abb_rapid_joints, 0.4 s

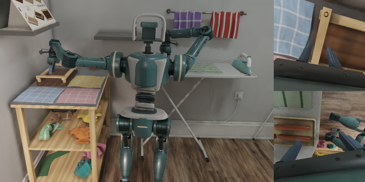R joints 145 34 -118 116 -47 80 134, 340 -121 167, 0 0 -100, -92 -39 0, 110. L joints 73 133 -68 95 -88 92 59, 86 699 108, -2 21 -98, 99 10 0, 44. Torso joints 244. Base. Camera -1487 -74 660, 92 8 -39, 10 -99 3
T_ROB_R: MoveAbsJ [145.5,34.2,-117.9,116.3,-46.9,80.1,133.8], vmax, fine, tool0;
T_ROB_R: g_MoveTo 110.0;
T_ROB_L: MoveAbsJ [73.0,133.5,-68.2,94.8,-88.2,92.1,59.3], vmax, fine, tool0;
T_ROB_L: g_MoveTo 43.8;
Set_torso [244.2];
Set_base [0.0,0.0,0.0];

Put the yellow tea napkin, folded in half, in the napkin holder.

T_ROB_R: MoveAbsJ [146.1,34.0,-118.6,116.7,-46.6,79.5,137.6], vmax, fine, tool0;
Set_base [0.1,0.1,0.0];
